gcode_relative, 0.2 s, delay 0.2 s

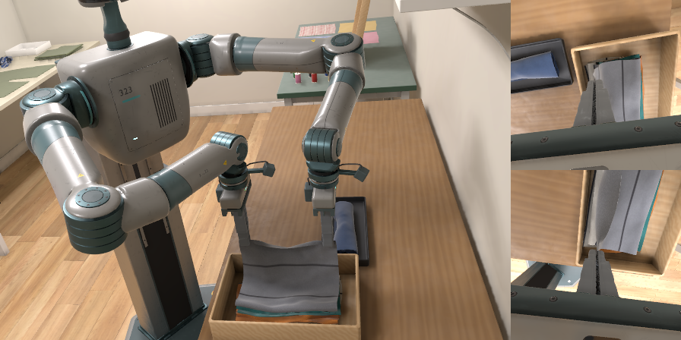R 458 -13 152, 0 0 -100, 59 -81 0, 2. L 626 107 152, 0 0 -100, 58 -81 0, 3. Base. Camera 1221 -589 895, -66 56 -50, 70 71 -13

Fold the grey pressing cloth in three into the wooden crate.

T1 G91 G1 X8.1 Y-10.4 Z-10.2 A0.0 B0.0 C0.0 S0.0
T2 G91 G1 X7.1 Y-10.5 Z-9.5 A0.0 B0.0 C0.0 S0.0
